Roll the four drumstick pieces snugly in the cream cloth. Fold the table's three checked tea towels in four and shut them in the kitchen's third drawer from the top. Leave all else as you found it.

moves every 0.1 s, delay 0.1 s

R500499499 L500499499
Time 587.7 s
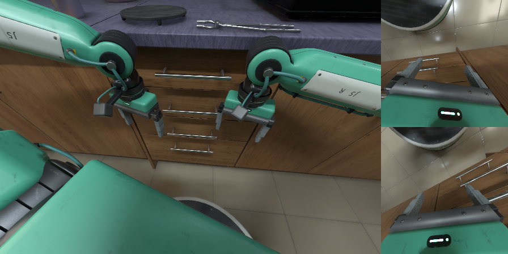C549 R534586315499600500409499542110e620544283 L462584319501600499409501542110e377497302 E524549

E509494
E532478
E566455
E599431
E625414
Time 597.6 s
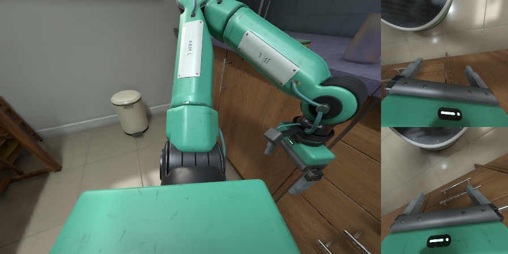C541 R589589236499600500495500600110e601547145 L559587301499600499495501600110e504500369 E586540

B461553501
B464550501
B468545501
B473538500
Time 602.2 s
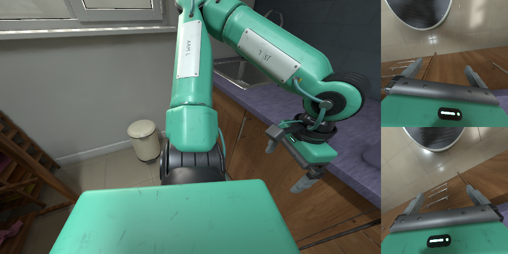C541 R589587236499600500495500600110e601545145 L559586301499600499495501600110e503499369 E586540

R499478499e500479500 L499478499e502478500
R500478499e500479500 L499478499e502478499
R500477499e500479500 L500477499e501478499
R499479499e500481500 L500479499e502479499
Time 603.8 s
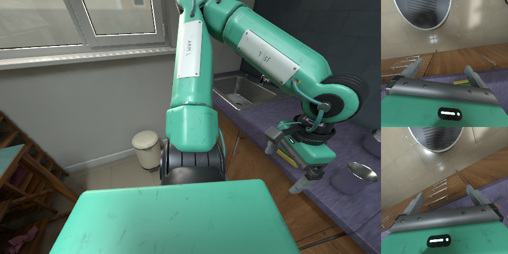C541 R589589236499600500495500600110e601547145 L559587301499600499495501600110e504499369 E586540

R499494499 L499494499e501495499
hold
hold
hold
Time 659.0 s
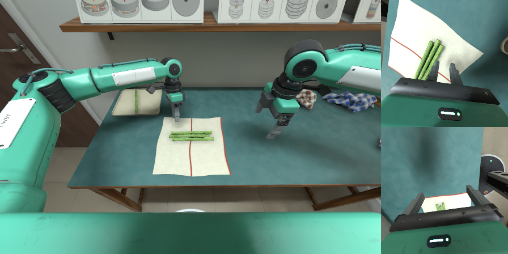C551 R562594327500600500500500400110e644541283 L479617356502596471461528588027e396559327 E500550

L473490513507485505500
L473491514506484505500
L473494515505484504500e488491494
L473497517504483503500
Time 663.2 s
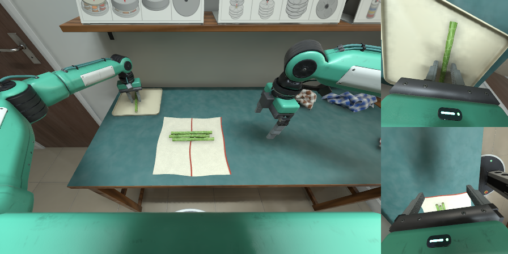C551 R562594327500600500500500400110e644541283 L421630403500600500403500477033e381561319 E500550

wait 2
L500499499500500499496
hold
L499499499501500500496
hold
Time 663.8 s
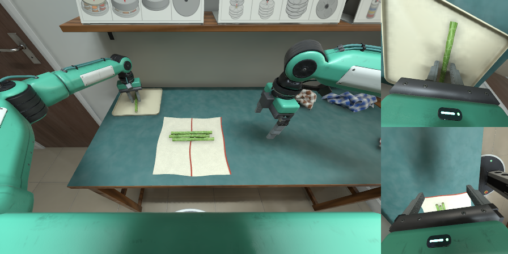C551 R562594327500600500500500400110e644541283 L421630403500600500403501477025e381561319 E500550

L500499499500500500496
hold
L500499499500500500496
hold
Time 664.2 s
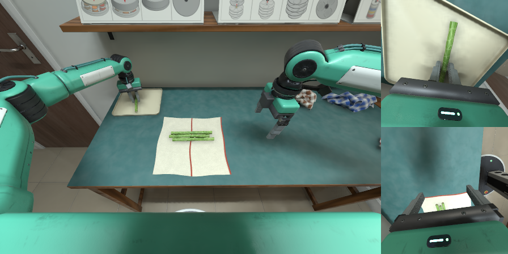C551 R562594327500600500500500400110e644541283 L421630403500600500403500477017e381561319 E500550

L500499499500500500496
L500499499
L500499499500500500496
hold
hold
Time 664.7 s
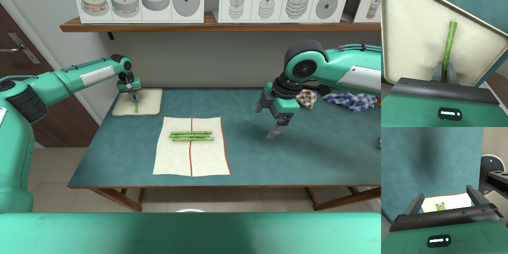C551 R562594327500600500500500400110e644541283 L421630403500600500403500477014e381561319 E500550

hold
L500491498500501500500e501494500
L501483497500502500500
L501478496
L503480495500503500500
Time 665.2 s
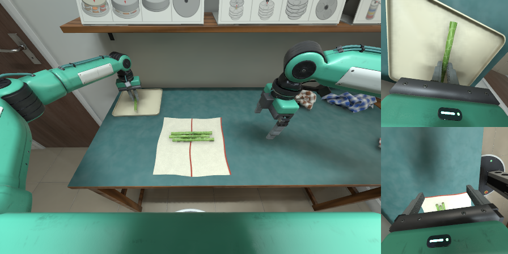C551 R562594327500600500500500400110e644541283 L421626402500600500402500478014e380559318 E500550

L511484489500508500500
L520489482500514500500
L524492477500517500500
L524492477500518500500e497494497
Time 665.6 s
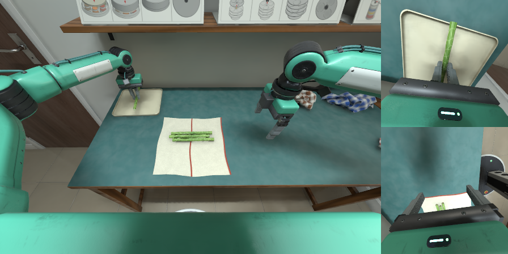C551 R562594327500600500500500400110e644541283 L428621396500600501400500496014e378556317 E500550

L524492477500517500500
L525492478499517500500
L525492478499517500500
L525493477500517500500
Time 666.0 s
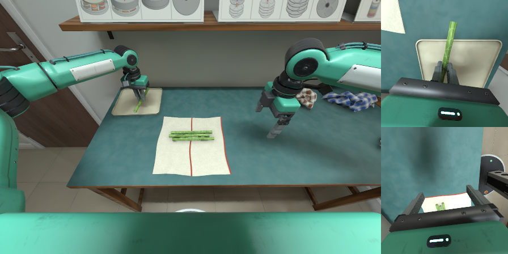C551 R562593327500600500500500400110e644540283 L440616386500600500403500524014e377553316 E500550

L524492477500517500500
L524492478500518500500
L524492478500518500500
L525493477500517500500e506494504
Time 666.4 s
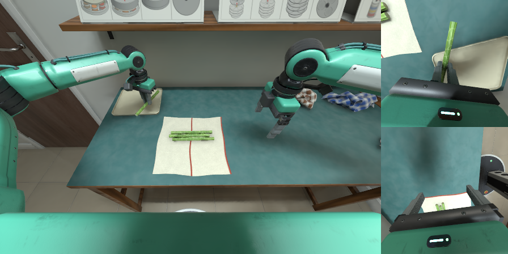C551 R562593327500600500500500400110e644540283 L448614378500600500411500546014e377552316 E500550

L526496478500517500500
L527499478500517500500
L527502478499517500500
L526501479499518500500
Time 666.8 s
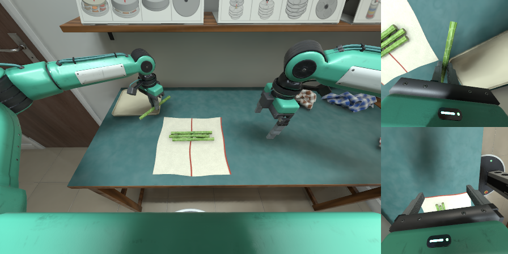C551 R562594327500600500500500400110e644541283 L460614368500600500425500566014e381552319 E500550

L527501478500518500500
L527501478500517500500
L527501478500517500500e513500508
L526501479500518500500e514497508
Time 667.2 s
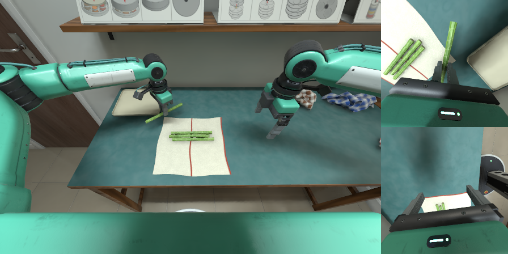C551 R562594327500600500500500400110e644541283 L471615359500600500445500583014e386552322 E500550

L527500479500518499500
L527500479500517499500
L527501478500517500500
L527501478500517500500
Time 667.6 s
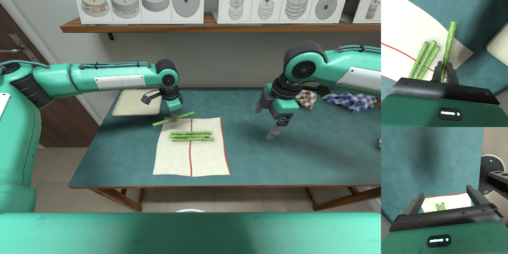C551 R562594327500600500500500400110e644541283 L484616349500600500471501596014e393552325 E500550

L527501478500518500500
L525502479500517500500
L519506484500512500500
L513510489500507499500
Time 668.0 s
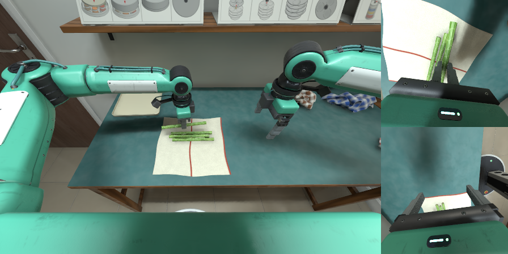C551 R562594327500600500500500400110e644541283 L493617343500600500491500600014e401553329 E500550

L509513491500504499500
L508513491500504500500
L508512491500504500500e509504503
L508512492500504500500
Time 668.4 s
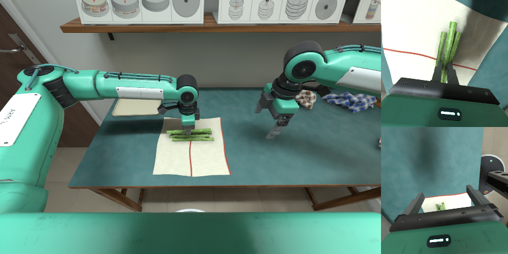C551 R562593327500600500500500400110e644540283 L497622339500600499498501600014e404555330 E500550

L505509495
L501506498
L499505499
L499504499
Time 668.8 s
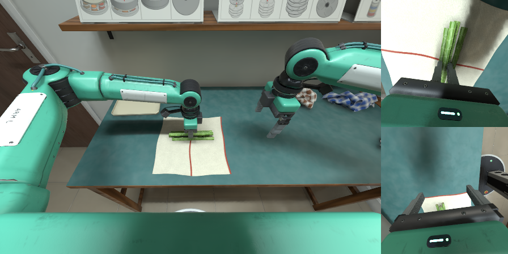C551 R562593327500600500500500400110e644540283 L498625338500600499499501600014e406556331 E500550

L499504499
L499504499
hold
L500500499
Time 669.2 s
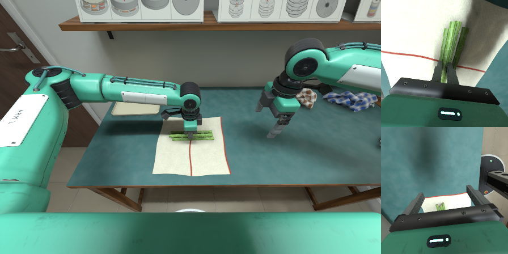C551 R562593327500600500500500400110e644540283 L498627338500600499499501600014e406558331 E500550

hold
hold
L499499500501500500510
L499499500501500500505
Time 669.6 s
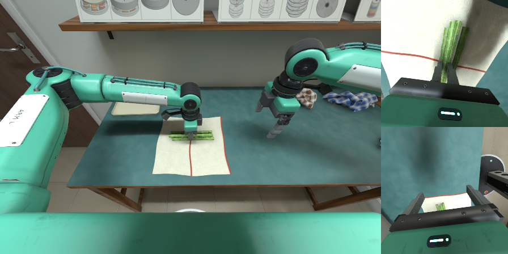C551 R562593327500600500500500400110e644540283 L498627338500600500499500600024e406558331 E500550

L499499499500500500500
hold
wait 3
L499493499
L498487499
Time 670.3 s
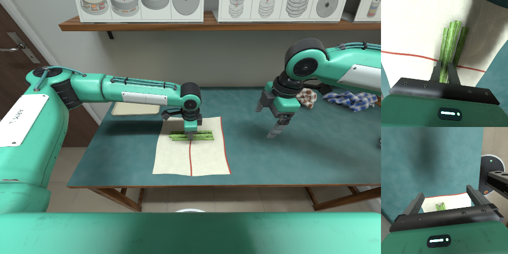C551 R562593327500600500500500400110e644540283 L498627338500600500499500600019e406557331 E500550

L498483499
R497500501500500500488 L496485500500500500503
R488507510 L490489506
R478514520500500500486 L482493513
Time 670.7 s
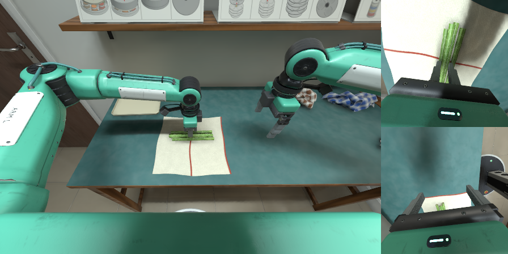C551 R561593328500600500500500400098e643540285 L497621338500600500499500600022e404554330 E500550

R473518526 L478495518
R472518526500501500488 L478495518500501500504
R473518526 L479495516
R473517525501500500488e474502529 L479495516501500500503
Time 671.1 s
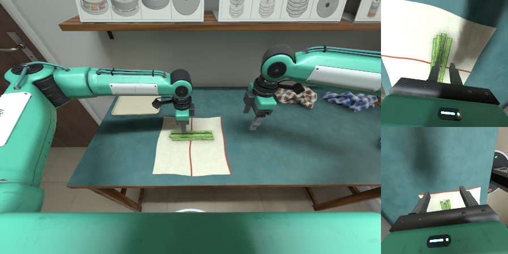C551 R551601338500600499500499400074e633542299 L489619346500600499500501600026e397554327 E500550

R473517526e473504528 L478495516
R473517526501500500488e472506527 L478495517500500500500
R473518526e470506526 L479495516500501500500
R475518525500500500494 L480497516
